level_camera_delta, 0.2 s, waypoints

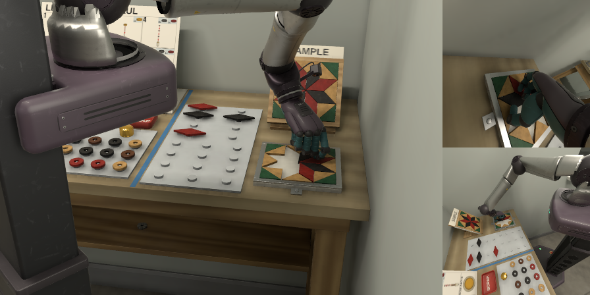R 202 601 1108, 0 100 1, 55 1 -83, 21, tips 17 21 106, 17 72 108, 6 44 74, -10 40 66, -21 39 59. Base. Camera 608, 0 46 89, 100 0 0

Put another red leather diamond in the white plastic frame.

R495500506500499500501t500500500i500500500m500500500r500500500l500500500 B501500500
